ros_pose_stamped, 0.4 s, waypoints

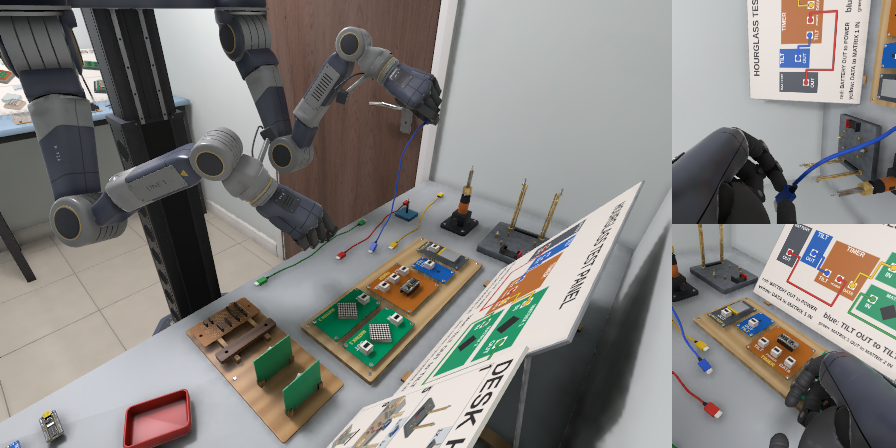R 495 29 108, -13 37 -92, 94 33 0, 14, tips 17 26 107, 17 68 107, 6 43 74, -10 40 66, -22 39 60. L 537 366 275, 34 65 -68, -91 42 -5, 2, tips 18 -35 106, 19 -58 108, 6 -45 62, -10 -43 56, -22 -42 51. Base. Camera 913 -362 491, -57 63 -53, 74 68 1
right_pose: {position: {x: 0.4949, y: 0.0292, z: 0.1078}, orientation: {x: -0.567, y: -0.799, z: -0.114, w: 0.164}}
right_gripper: {position: 0.0143}
right_thumb: {thumb_x: 0.0170, thumb_y: 0.0262, thumb_z: 0.1067}
right_index: {index_x: 0.0173, index_y: 0.0679, index_z: 0.1074}
right_middle: {middle_x: 0.0059, middle_y: 0.0432, middle_z: 0.0737}
right_ring: {ring_x: -0.0096, ring_y: 0.0400, ring_z: 0.0665}
right_little: {little_x: -0.0215, little_y: 0.0390, little_z: 0.0600}
left_pose: {position: {x: 0.5373, y: 0.3663, z: 0.2752}, orientation: {x: -0.502, y: 0.768, z: 0.196, w: 0.347}}
left_gripper: {position: 0.0020}
left_thumb: {thumb_x: 0.0177, thumb_y: -0.0347, thumb_z: 0.1065}
left_index: {index_x: 0.0188, index_y: -0.0581, index_z: 0.1081}
left_middle: {middle_x: 0.0063, middle_y: -0.0453, middle_z: 0.0624}
left_ring: {ring_x: -0.0100, ring_y: -0.0432, ring_z: 0.0555}
left_little: {little_x: -0.0219, little_y: -0.0420, little_z: 0.0507}
base: {forward: 0.0000, left: 0.0000, turn_left: 0.000}

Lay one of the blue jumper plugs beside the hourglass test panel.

right_pose: {position: {x: 0.5098, y: 0.0702, z: 0.1035}, orientation: {x: -0.474, y: -0.858, z: -0.094, w: 0.176}}
right_gripper: {position: 0.0136}
right_thumb: {thumb_x: 0.0177, thumb_y: 0.0260, thumb_z: 0.1059}
right_middle: {middle_x: 0.0058, middle_y: 0.0433, middle_z: 0.0738}
right_ring: {ring_x: -0.0097, ring_y: 0.0402, ring_z: 0.0663}
right_little: {little_x: -0.0214, little_y: 0.0390, little_z: 0.0601}
left_pose: {position: {x: 0.5341, y: 0.2741, z: 0.3438}, orientation: {x: -0.438, y: 0.767, z: 0.219, w: 0.415}}
left_gripper: {position: 0.0004}
left_thumb: {thumb_x: 0.0197, thumb_y: -0.0476, thumb_z: 0.0990}
left_index: {index_x: 0.0214, index_y: -0.0455, index_z: 0.0997}
left_middle: {middle_x: 0.0063, middle_y: -0.0448, middle_z: 0.0625}
left_ring: {ring_x: -0.0103, ring_y: -0.0428, ring_z: 0.0557}
left_little: {little_x: -0.0213, little_y: -0.0412, little_z: 0.0511}
base: {forward: -0.0001, left: 0.0002, turn_left: 0.000}
